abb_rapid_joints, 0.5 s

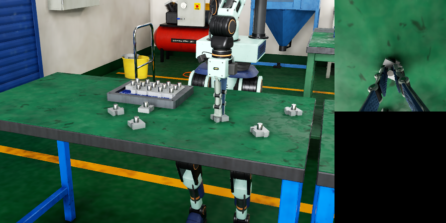R joints -39 48 -34 102 39 41 80, 514 121 37, 0 0 -100, -100 9 0, 17. Torso joints 406. Base. Camera 1763 445 480, -87 -36 -33, -38 92 0
MoveAbsJ [-39.2,47.9,-33.5,102.4,38.6,41.5,79.7], vmax, fine, tool0;
g_MoveTo 17.2;
Set_torso [405.7];
Set_base [0.0,0.0,0.0];

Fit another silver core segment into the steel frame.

MoveAbsJ [-39.7,45.4,-34.4,103.1,36.7,42.8,78.7], vmax, fine, tool0;
g_MoveTo 0.0;
Set_base [0.0,0.1,0.0];
